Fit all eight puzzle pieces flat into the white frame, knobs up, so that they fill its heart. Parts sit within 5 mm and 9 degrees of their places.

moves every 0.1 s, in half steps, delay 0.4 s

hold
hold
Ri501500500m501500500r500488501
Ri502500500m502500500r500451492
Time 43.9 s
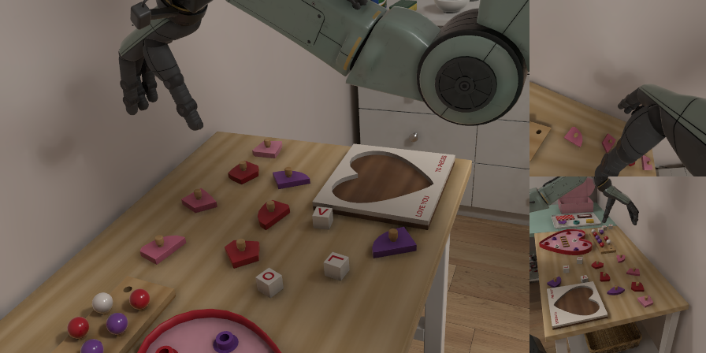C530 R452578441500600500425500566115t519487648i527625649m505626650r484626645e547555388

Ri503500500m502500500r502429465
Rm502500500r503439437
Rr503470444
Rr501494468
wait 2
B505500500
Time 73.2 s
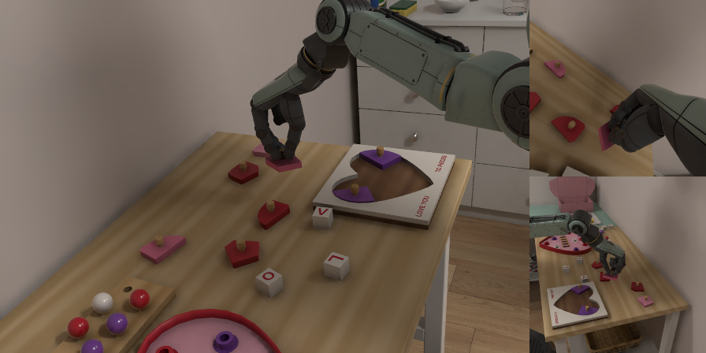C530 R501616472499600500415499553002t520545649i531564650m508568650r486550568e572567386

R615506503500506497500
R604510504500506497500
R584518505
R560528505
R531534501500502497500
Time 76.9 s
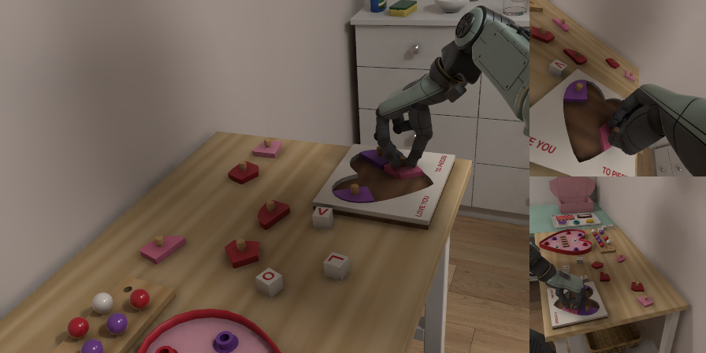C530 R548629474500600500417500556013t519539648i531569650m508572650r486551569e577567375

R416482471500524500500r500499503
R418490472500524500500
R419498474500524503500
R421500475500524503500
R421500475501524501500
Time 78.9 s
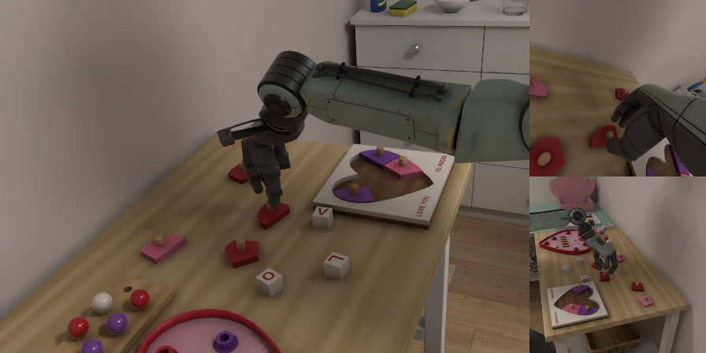C530 R486625453500600500469500595033t519530648i530582650m508582650r486548579e572567380

R500520500t500504500i500496500m500495500
R500514500t500504500i500496500m500495500
R500506500i500496500m500495500
R500502500t500503500i500496500m500495500
Rt500503500i500496500m500495500
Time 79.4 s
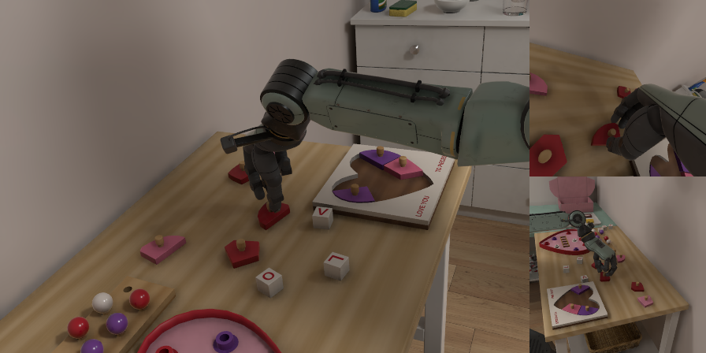C530 R486630453500600500468500595025t519534648i530578650m508578650r486548579e572567380

R500500500t500504500i500496500m500495500
Rt500504500i500495500m500495500
Rt500504500i500495500m500495500
Rt500504500i500495500m500495500
Rt500504500i500495500m500495500
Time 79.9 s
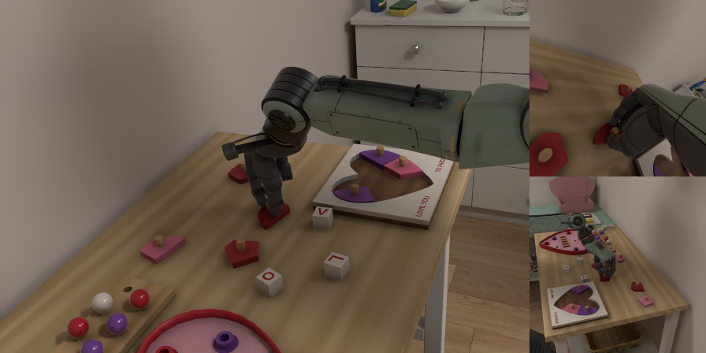C530 R486631453500600500468500595014t520538648i530573650m508570650r486548579e572567380

Rt500502499i500499499m500499499
R500496500t500506498i499498498m500499498r500500498
R501476501500502500500t501508497i499497498m500498498r500500496
R510452504500506500500
R538440512500522500500i499496499m500497499r500500496
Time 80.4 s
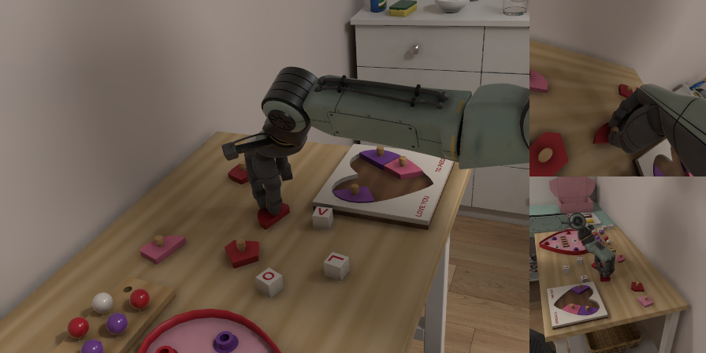C530 R486631453500600500468500595005t520542649i531567651m508564651r486548579e572567380

R569440521500540500500i499495499r500500497
R591460530500552500500r500500497
R604484536500558497500r500501497
R604498536500560497500
R595506531500556497500r500501497
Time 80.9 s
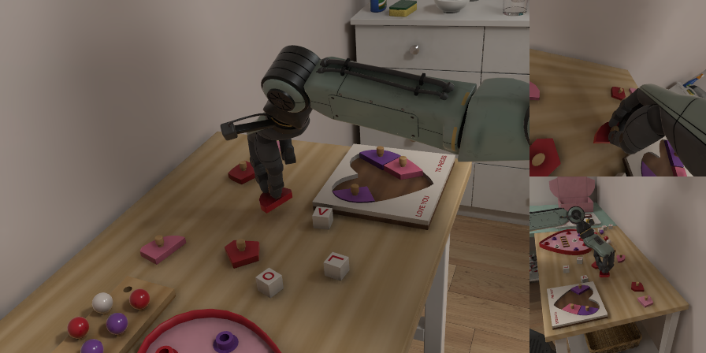C530 R492620455499600500480500598003t520544648i531568650m508564649r486549575e575567378

R578518524500544497500
R556528518500532497500r500501497
R532534509501518499500
R510532504501506499500
R500520500i499495498r500501499
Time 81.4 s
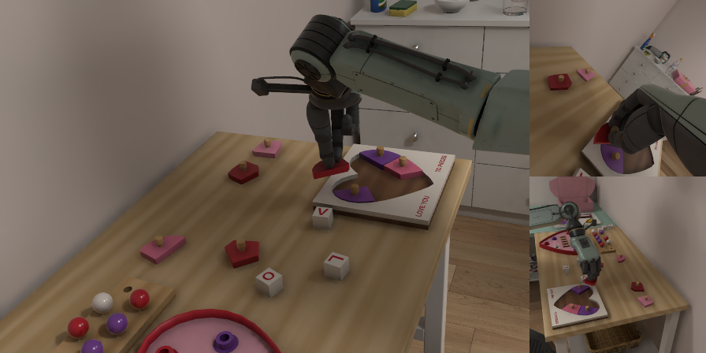C530 R518617464499600500532501595003t520543648i531568650m508564649r486550570e577567377

hold
R500500500
hold
hold
R503502500500502500500
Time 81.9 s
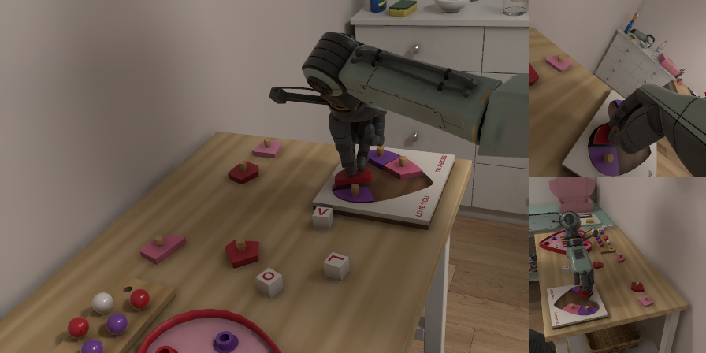C530 R524624466500600500543500590003t520543648i531567650m508564649r486551568e577567377

R503504500
R501506499
R500510500
R500510500
R500508500
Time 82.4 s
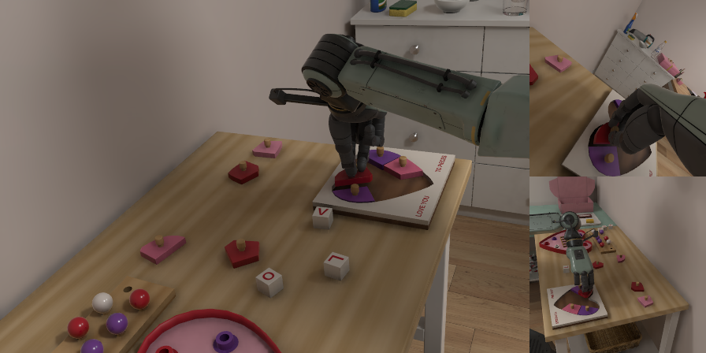C530 R524625466500600500543500590003t520543648i531567650m508564649r486551567e577567377

R496508499500498500500
R491506498500494500500
R490504499500494500500
R493504499500496500500
hold
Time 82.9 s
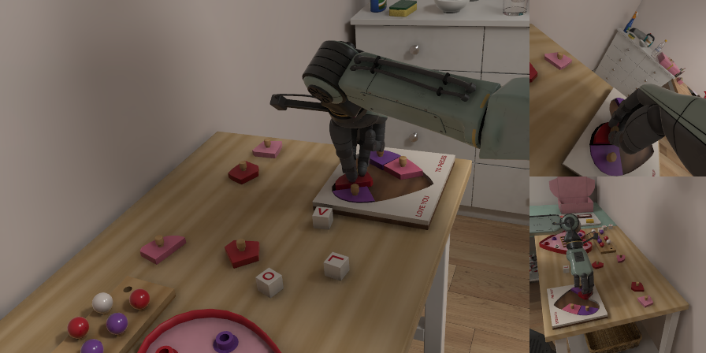C530 R524627465500600500543500590003t520543648i531567650m508564649r486551567e577567377

R500502500
hold
hold
Rt500505499i499496499m500498499
R500502500t500502500i500499500m500499500
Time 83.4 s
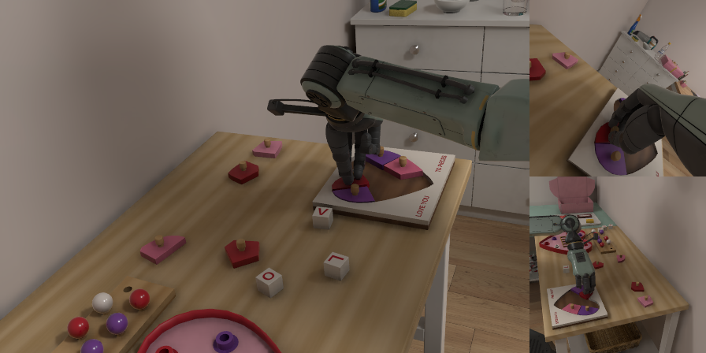C530 R523628465500600500540500592003t520543648i531567650m508564649r486551567e577567377

Rt500499500i500501500m500501500
hold
Ri500501500m500502500
Rt500499500i500501500
Rt500497500i500503500m500503500
